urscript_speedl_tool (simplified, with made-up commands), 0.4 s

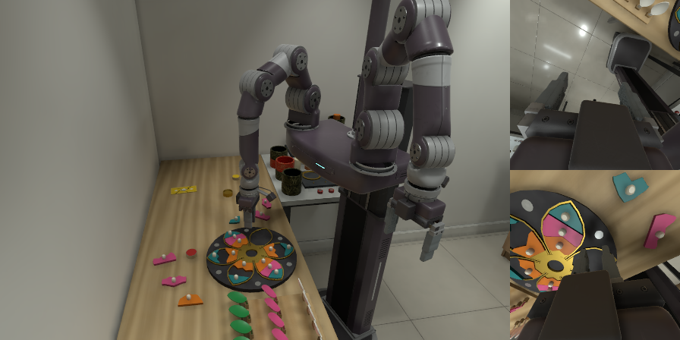R -19 707 979, 1 100 0, 30 0 95, 27. L 351 477 587, 0 100 0, -42 0 91, 94. Base. Camera 1574, 0 45 89, 100 0 0

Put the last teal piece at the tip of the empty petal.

right: speedl(in_tool([0.179, 0.134, 0.001, 0.00, -0.01, 0.49]), a=5)
right: rq_move(183)
left: speedl(in_tool([0.000, 0.000, 0.000, 0.00, 0.00, 0.00]), a=5)
left: rq_move(0)
set_base([0.000, 0.000, 0.000])
